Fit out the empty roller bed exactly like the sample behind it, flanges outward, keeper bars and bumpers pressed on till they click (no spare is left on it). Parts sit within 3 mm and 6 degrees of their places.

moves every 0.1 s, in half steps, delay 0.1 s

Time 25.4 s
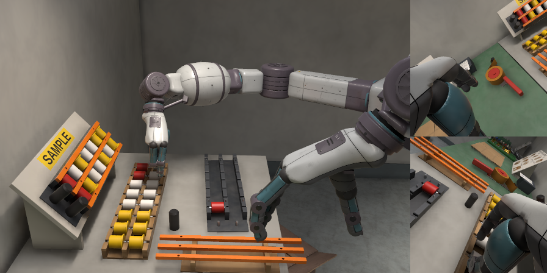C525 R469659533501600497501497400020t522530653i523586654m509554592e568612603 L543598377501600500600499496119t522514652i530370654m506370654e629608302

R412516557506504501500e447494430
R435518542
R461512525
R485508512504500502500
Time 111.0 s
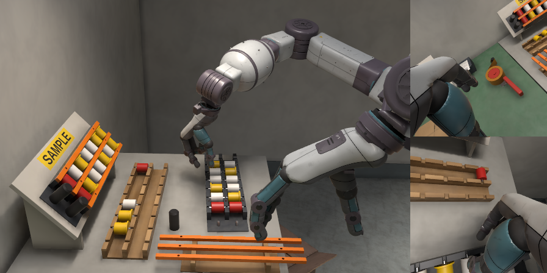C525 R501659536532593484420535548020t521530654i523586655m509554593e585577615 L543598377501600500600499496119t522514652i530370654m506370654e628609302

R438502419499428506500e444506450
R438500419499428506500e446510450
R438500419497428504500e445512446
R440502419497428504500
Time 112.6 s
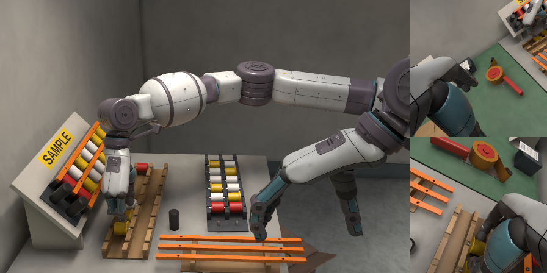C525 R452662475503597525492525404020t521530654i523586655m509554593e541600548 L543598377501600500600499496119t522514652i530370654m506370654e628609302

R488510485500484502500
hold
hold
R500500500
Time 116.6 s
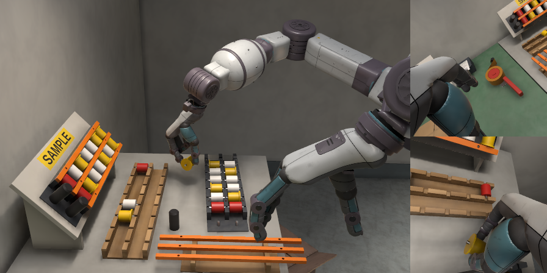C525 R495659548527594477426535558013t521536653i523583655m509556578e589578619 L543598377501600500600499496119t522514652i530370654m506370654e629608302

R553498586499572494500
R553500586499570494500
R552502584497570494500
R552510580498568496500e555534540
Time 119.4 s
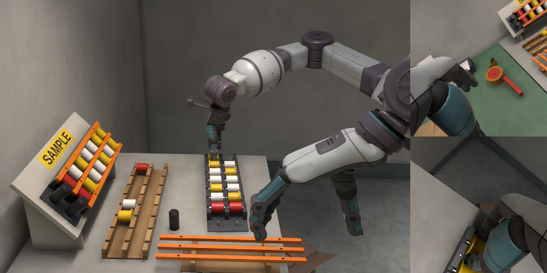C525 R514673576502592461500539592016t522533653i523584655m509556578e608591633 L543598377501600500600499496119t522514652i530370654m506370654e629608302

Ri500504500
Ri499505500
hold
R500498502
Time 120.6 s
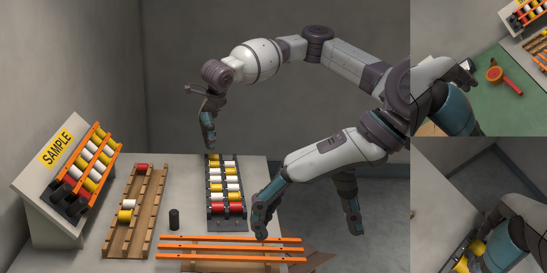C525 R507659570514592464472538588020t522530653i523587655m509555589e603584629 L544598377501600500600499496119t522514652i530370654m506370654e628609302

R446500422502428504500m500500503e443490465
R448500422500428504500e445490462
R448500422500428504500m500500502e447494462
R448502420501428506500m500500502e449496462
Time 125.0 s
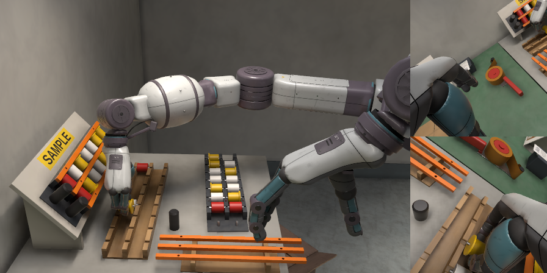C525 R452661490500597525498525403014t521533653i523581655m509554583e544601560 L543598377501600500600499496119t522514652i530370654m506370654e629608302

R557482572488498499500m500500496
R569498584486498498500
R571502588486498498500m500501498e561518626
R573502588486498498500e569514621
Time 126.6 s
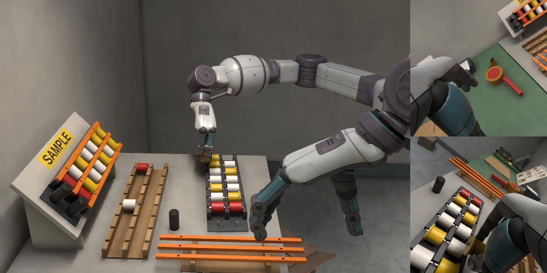C525 R510659558498599487503487401014t521533653i523581655m509555579e609611634 L543598377501600500600499496119t522514652i530370654m506370654e629608302

R573508586486498498500e591504537
R568516582486498498500e582498530
R555526568490498497500e563504521
R533526542494498499500e540506511
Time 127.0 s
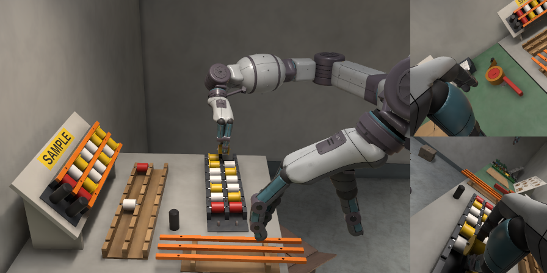C525 R524661574499597478504478403014t521533653i523581655m509555579e626611641 L544598377501600500600499496119t522514652i530370654m506370654e629608302

R517522520e515502504
R505512507498500498500
R500502502500500498500
hold
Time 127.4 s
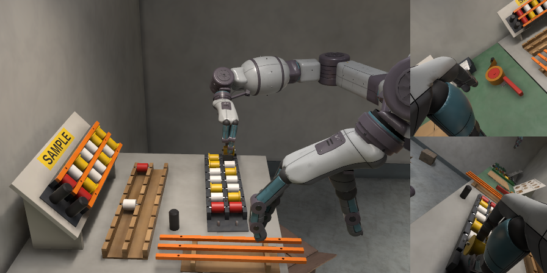C525 R526664576499597476504476403014t521533653i523581655m509555579e629611641 L543598377501600500600499496119t522514652i530370654m506370654e629608302

hold
R496502498500494496500
R494504499500488496500
R494506499500488496500
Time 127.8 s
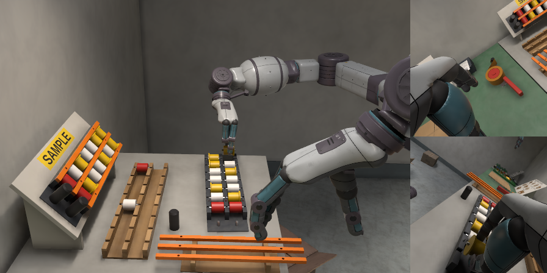C525 R526665576502597476508476403014t521533653i523581655m509555579e626612640 L544598377501600500600499496119t522514652i530370654m506370654e629608302

R498508498
R500514500
R502522500
R502526500
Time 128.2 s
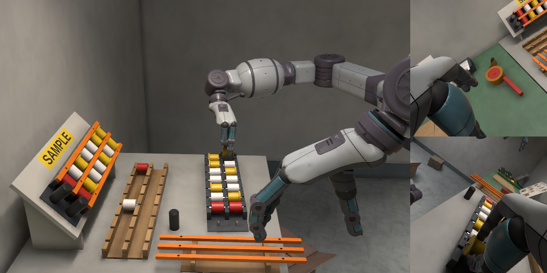C525 R526667576504597476510476404014t521533653i523581655m509555579e624613640 L544598377501600500600499496119t522514652i530370654m506370654e628608302

R502528500
R502522502
R500514502t501505499i501495499
R500508500t500502500i500498500
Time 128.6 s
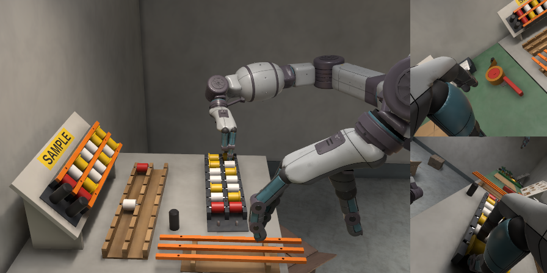C525 R526672576503597476510476404014t522533653i523581655m509555579e624614640 L543598377501600500600499496119t522514652i530370654m506370654e628608302

Rt499500500i500500499
Rt499499500i500500499
Rt499499500i500501500
hold
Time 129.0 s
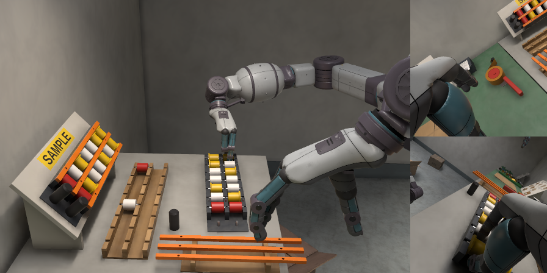C525 R526673576504597476510476404016t522532653i523582655m509555579e624614640 L543598377501600500600499496119t522514652i530370654m506370654e628608302

Rt500497499i500503500
Rt500496500
Rt500497500i500503500m500500502
Rt500499500m500499507
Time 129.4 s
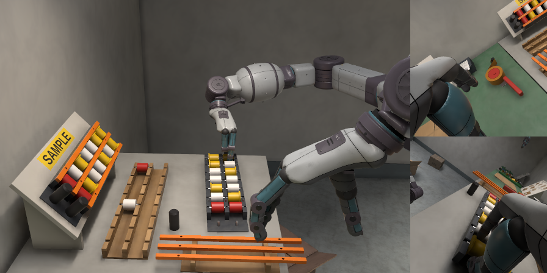C525 R526672576503597476510476404021t522528653i523585655m509555579e624614640 L543598377501600500600499496119t522514652i530370654m506370654e628608302

R500498500t500501500
R500486502i499502500
R500468504
R499438506i500501500m500500503
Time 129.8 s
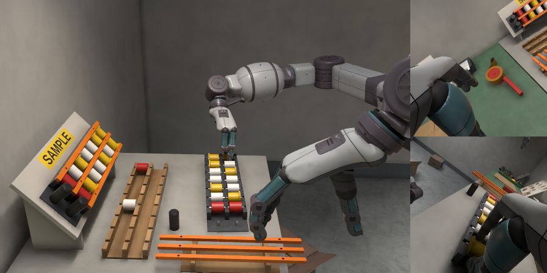C525 R526670576504597476510476404021t522529653i522587655m509554585e624614640 L543598377501600500600499496119t522514652i530370654m506370654e628608302

R499424508i500499500m500499504
R499436506m500499504
R500464504m500500503e498484500
R500484502m500500503e500492500
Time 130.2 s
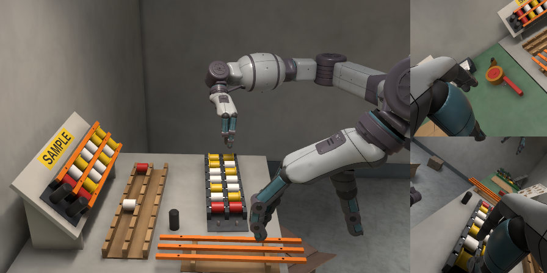C525 R526658578503597476510476403020t522529653i522587655m509553590e625612640 L544598377501600500600499496119t522514652i530370654m506370654e628608302

Rm499501502e500496500
Rm499501502
hold
Ri500501500
Rt499494501i501509501m500501507
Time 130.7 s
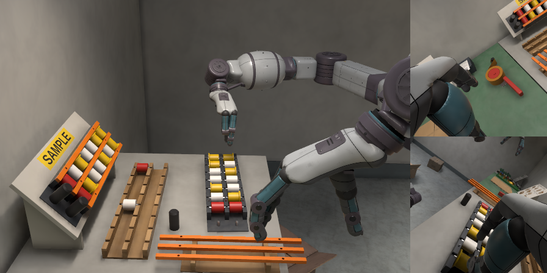C525 R526657578503597476510476403021t522529653i522587655m508554592e625610640 L543598377501600500600499496119t522514652i530370654m506370654e629608302

Rt499480502i503522502m499507529
Rt500467501i507532501m498536554
Rt501465498i508529499m500563551
Rt501476496i508521496m501565529
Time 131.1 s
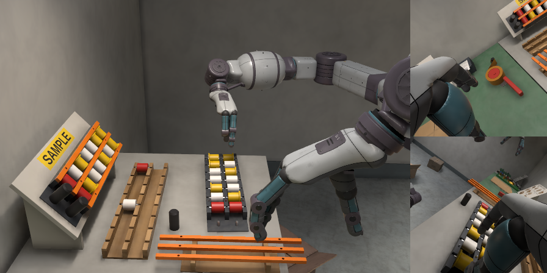C525 R526657578504597476510476403070t521503656i527615657m506573638e625610640 L543598377501600500600499496119t522514652i530370654m506370654e629608302

Rm503538507
Rm502519500
hold
hold
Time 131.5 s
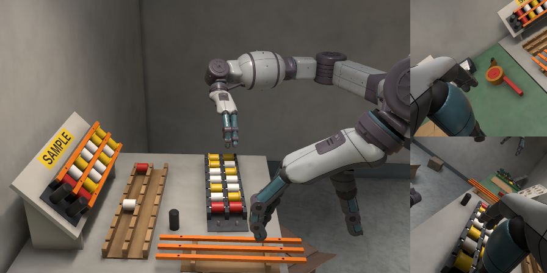C525 R526657578504597476510476403119t522487652i533630654m509628654e625610640 L543598377501600500600499496119t522514652i530370654m506370654e629608302

Rm500501500
hold
R500500496t500508501i500494501m500497500
R498500486t500512501i500491501m500493500
R496500464502502500500t500514501i500489501m500490500
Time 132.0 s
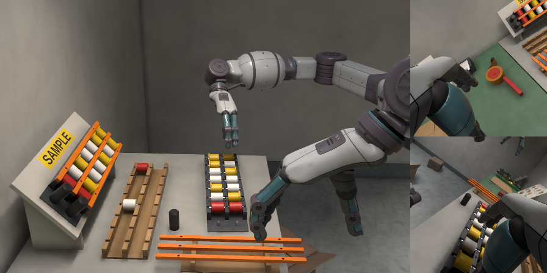C525 R526657577503597476510476403111t522494653i533624655m509627654e624611640 L543598377501600500600499496119t522514652i530370654m506370654e629608302

R494502432504504502500t499512500i500490500m500489500
R493502404506504501500t499511500i500490500m500489500
R493502390506504501500t500511500i500489500m500490500e464496488
R492502384504504502500t500511500i500489500m500490500
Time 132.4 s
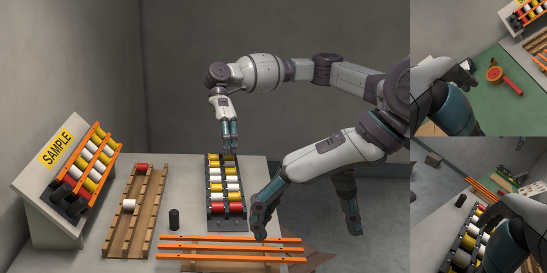C525 R524657563503598479508479403086t521507653i533612655m509615654e621611639 L544598377501600500600499496119t522514652i530370654m506370654e629608302

R490502386504504502500t500511500i500489500m500489500
R490502384504504502500t500511500i500490500m500489500
R490502384504506502500t500509500i500490500m500489500e445496474
R492502384504506502500t500508500i500489500m500489500e440492471 Le504498500
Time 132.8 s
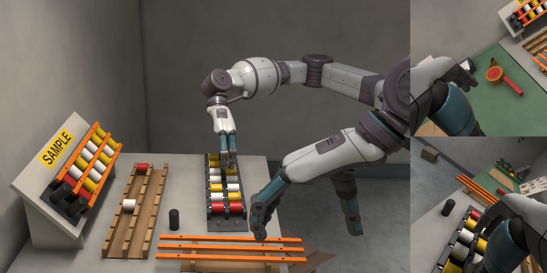C525 R522658539502599484505484401059t521520653i533598655m509601654e611611635 L543598377501600500600499496119t522514652i530370654m506370654e628609302

R492500384504504502500t500508500i500489500m500489500e435496465
R492504384504504502500t500508500i500489500m500489500e431498460
R490500384504504502500t500509500i500489500m500489500e430492458
R490502386504506502500t500509500i500494500m500489500e425490449
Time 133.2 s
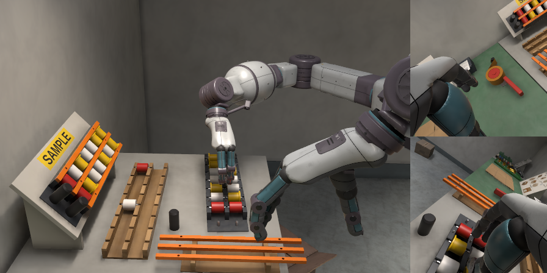C525 R520658513501599488501488401033t521531653i533583655m509585655e593610626 L543598377501600500600499496119t522514652i530370654m506370654e629608302

R490502384504506502500t500504500i500495500m500495500e427490446
R490502384504506502500t500503500m500496500e424486439
R492504384506504501500t500499500i500499500m500499500e421486431
R490502384506504501500t500503499i500497499m500497499e425484428
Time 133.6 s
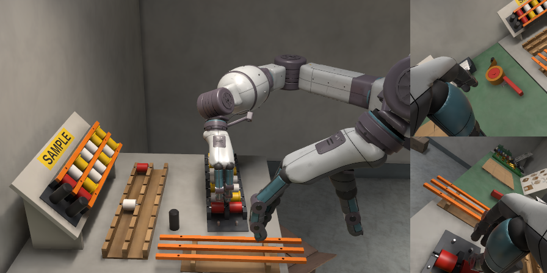C525 R518659490501600492498493400022t521536653i533578655m509579655e577607613 L544598377501600500600499496119t522514652i530370654m506370654e628609302

R490502384504504502500t500501500i500499500m500499500e426482420
R491506390504504502500i500499500e435484425
R493514404504504502500t500503500i500499500m500499500e443490428
R493514428502504502500t500501500i500501500m500500501e459494444
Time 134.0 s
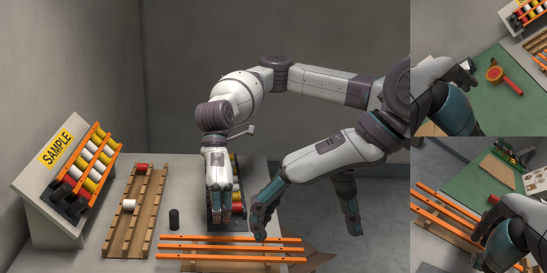C525 R516661468501600497495497400019t521537653i533577655m509578654e563604597 L543598377501600500600499496119t522514652i530370654m506370654e628609302

R497508460t500501500m500501500
R498504486m500501500
hold
hold
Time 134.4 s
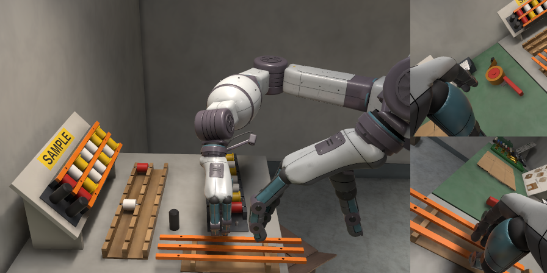C525 R515662462501600497494497400019t522538653i533578655m509578655e560603593 L543598377501600500600499496119t522514652i530370654m506370654e628608302

hold
hold
R500504500
R502508502
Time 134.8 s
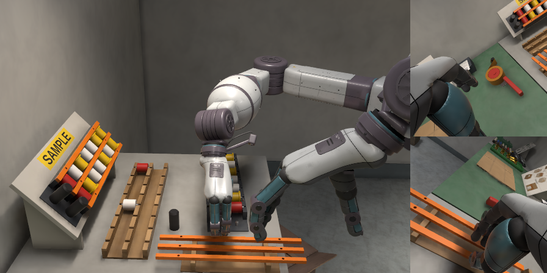C525 R515662462500600496494497400019t522538653i533578655m509578655e560604594 L543598377501600500600499496119t522514652i530370654m506370654e629608302

R502520502
R500530500
R500536500
R500532500t500501500i500498500m500498500
